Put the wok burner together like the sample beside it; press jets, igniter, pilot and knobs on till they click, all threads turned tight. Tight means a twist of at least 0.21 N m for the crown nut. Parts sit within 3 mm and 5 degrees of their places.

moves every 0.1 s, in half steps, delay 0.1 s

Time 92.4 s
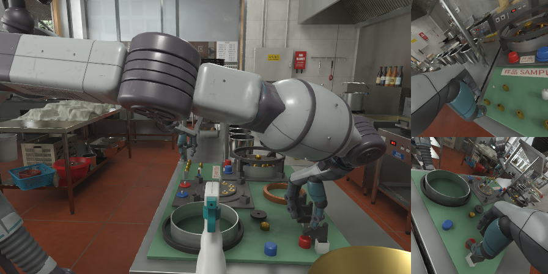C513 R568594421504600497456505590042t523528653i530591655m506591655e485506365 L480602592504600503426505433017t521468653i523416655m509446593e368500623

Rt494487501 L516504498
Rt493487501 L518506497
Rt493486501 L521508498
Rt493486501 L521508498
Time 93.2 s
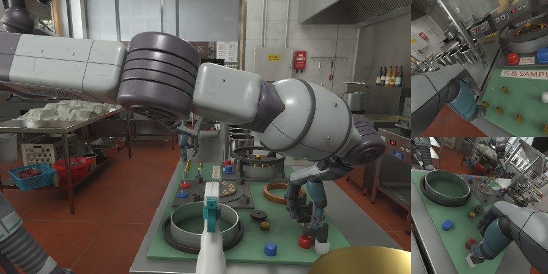C513 R567594421503600497456505590045t523526653i530591655m506591655e485506365 L482602591504600503426505433017t521468653i523416655m509446593e370500623

Rt491486501 Lt500499500i500501500
Rt491486500 L513520499t500495500i500505500
L513538499499500503500
Rt491486500 L513542499t500496500i501505500
L513532499t500496500i501505500
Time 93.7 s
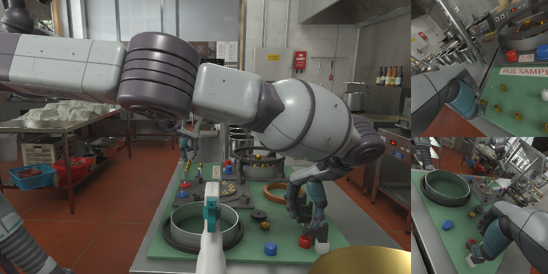C513 R567594421503600497456505590045t522525653i530591655m506591655e485506365 L482607591503600502426504433010t521464653i523420655m509446593e372500623

L510520498t500496500i501505500
Rt491487501 Lt500496500i500505500
Lt500496500i500505500
Rt490488501 Lt500496500i501505500
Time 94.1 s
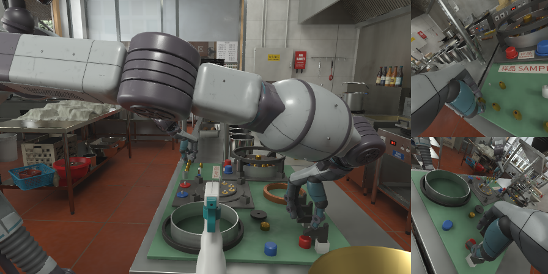C513 R567594421503600497456504590046t522525652i530591655m506591655e485506365 L482609591503600502426504433004t522460653i524426655m509446593e373501623

Lt500497499i501504499
Lt501492497i502508497m500500497
Lt501487496i501512495m500501496
Rt490489502 Li501511496
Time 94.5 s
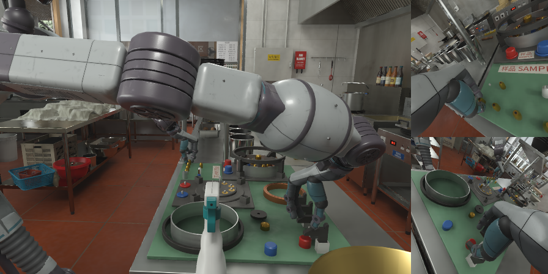C513 R567594421503600497456504590045t522525652i530591655m506591655e484506365 L482609591503600502426504433002t521459653i525428655m509446591e373501623

Li501512496m500500496
Lm500500496
Rt490488501 L513508499m500500496
L511510500t502487496m500500496
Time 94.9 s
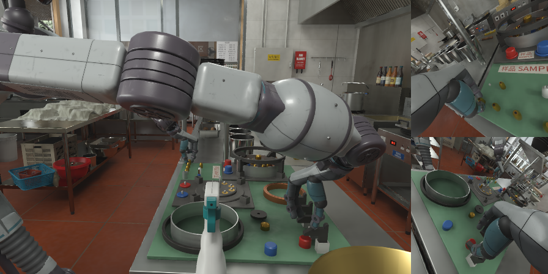C513 R567593421503600497456504590044t522527654i530591655m506591655e484506365 L482609591503600502426504433001t521459653i524428655m509446586e373501623

hold
Rt490487500 Lm500500496
hold
Lt502488497i502512496m500499497
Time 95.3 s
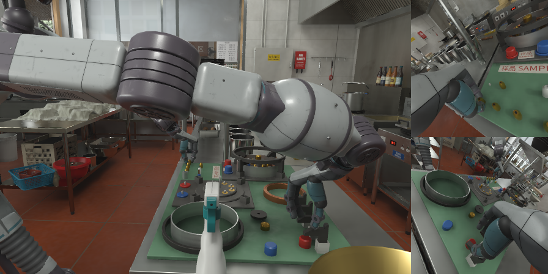C513 R567594421503600497456504590044t522526653i530591655m506591655e484506365 L482609592503600502426504433001t521458653i524428655m509446582e373501623

hold
Rt490488500 L510504498
L510490498m500499499
L512464497501504502500
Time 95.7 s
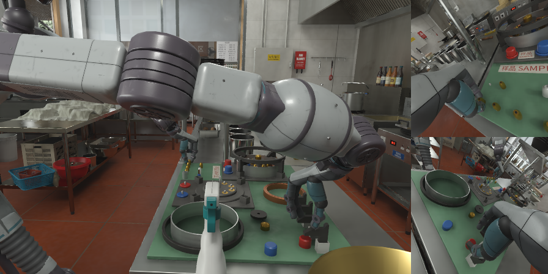C513 R567594421503600497456505590045t521525653i530591655m506591655e484506365 L481609591503600502426504433002t521458653i524428655m509445580e373501623

L514436492501510502500
Rt490489501 L518410480499518503500
L527404456499526503500
L541422427499532503500
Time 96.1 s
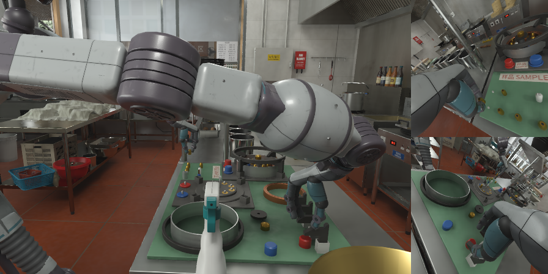C513 R567594421503600497456504590045t521525652i530591655m506591655e484506365 L482592589503600502420504440002t521458653i524428655m509444579e366500624

Rt491490501 L550452401499536503500
L556482386499538503500
L560500380499540503500e589488489
L560508378499544503500e595484484
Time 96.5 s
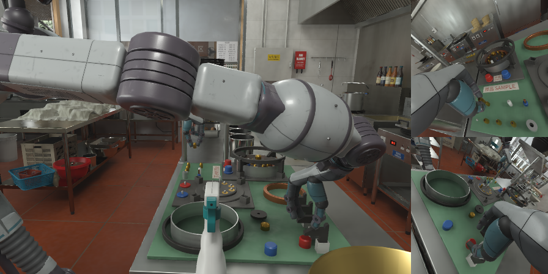C513 R567594420503600497456504590045t521526652i530591655m506591655e484506365 L490582567503600501407503463002t521458653i524428655m509444579e373498623

Rt492490502 L560508378499546503500e593482483
L557510377499546503500e595488478
L560508378499546503500e599488472
L560508378499544503500e599486468
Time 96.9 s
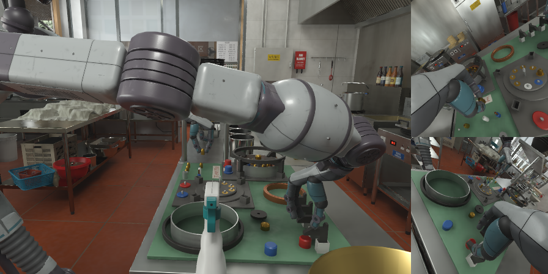C513 R567594421503600497456504590043t521528653i530591655m506591655e484506365 L500582542502600500400502496002t521458653i524428655m509444579e393494619

L562508377499544503500e604484459
L560508378499542503500e604486453
Rt492487501 L560510378499540503500e603486446
L560514378499538503500e603488440
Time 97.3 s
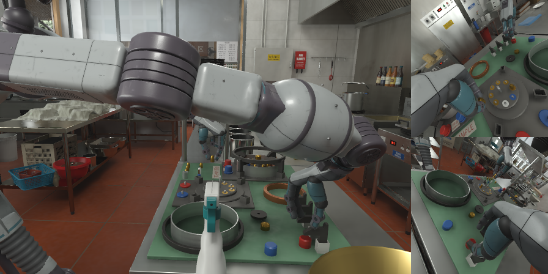C513 R568594420503600497456504590043t521528653i530591655m506591655e484506365 L510582516501600500404501527002t521458653i524428655m509444579e415491610

Rt492486501 L556532386499534503500t503488496e599498435
R505568496 L549562404499530503500e585516439
L540578434498522501500e563530452
L527578467498514501500e534536473
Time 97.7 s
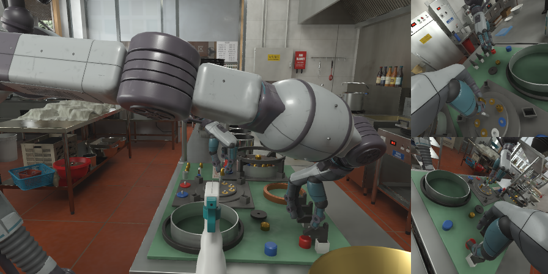C513 R568594421503600497456504590043t521527653i530591655m506591655e484506365 L518589493499600500413499550002t522458653i524428655m509444579e437491597

L516562491498508501500e514528488
Rt493485502 L513534501
hold
hold
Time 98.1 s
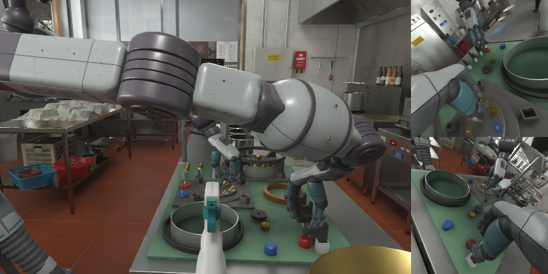C513 R567594421503600497456504590044t522527653i530591655m506591655e484506365 L519598491500600500416500554002t522458653i524428655m509444579e442495592

Rt492486501
L512510497
hold
L512512497
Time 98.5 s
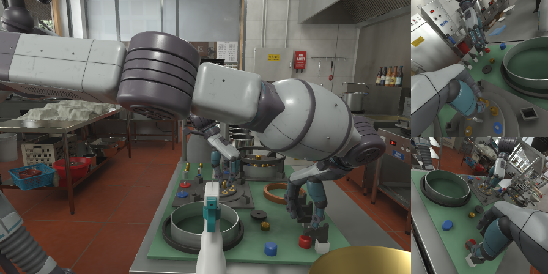C513 R567594421503600497456504590045t522525653i530591655m506591655e484506365 L519598491500600500416500554002t522458653i524428655m509444579e441496593

hold
hold
hold
Rt492488501 L514518498500500500500t503485496i502514495
L514526498499500498500t504477492i504522491
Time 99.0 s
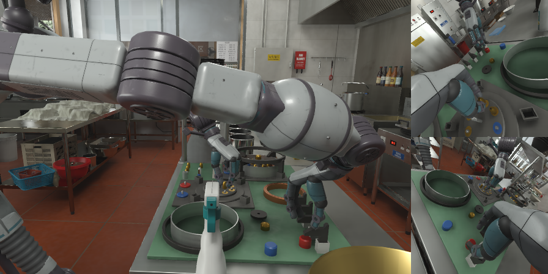C513 R567594421504600497456505590046t522525653i530591655m506591655e484506365 L519598491500600500416500554002t522458653i524428655m509444579e442496593

Rt492489501 L513530499497500499500t504475492i504523491
L513528499t504475491
L513534499
L512538497
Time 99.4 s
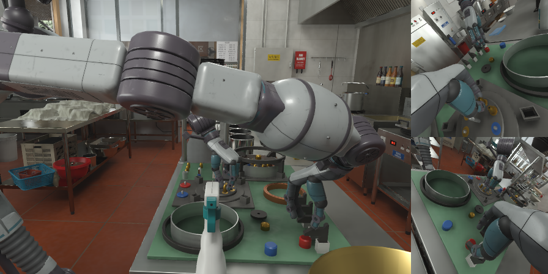C513 R567594421504600497456505590045t522525653i530591655m506591655e484506365 L520602491501600498416502554001t522458653i524428655m509444579e441499593

Rt491489500 L512544497
Rt492490500 L513552499t503476491i504524490
L513550499
L511544500
